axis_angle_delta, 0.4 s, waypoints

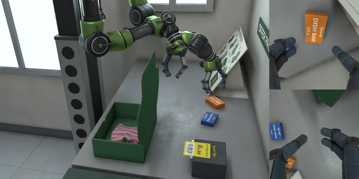R 362 -80 192, -9 -30 -95, -96 29 0, 26, tips 0 -22 145, 12 21 147, -12 22 147. L 558 9 91, 20 -24 -95, 76 65 0, 71, tips 0 45 146, 12 -44 146, -12 -43 147. Base. Camera 499 -1216 724, -24 85 -47, 97 25 -5

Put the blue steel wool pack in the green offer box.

right position: 0.0 0.0 0.0; gripper: 2.7; thumb: 0.0 0.0 0.0; index: 0.0 0.0 0.0; middle: 0.0 0.0 0.0
left position: 0.0 -0.4 -7.0; rotation: 0.02 0.11 -0.99 0.5; gripper: 7.2; thumb: 0.0 0.0 0.0; index: 0.0 0.0 0.0; middle: 0.0 0.0 0.0
base: 0.0 0.0 0.0
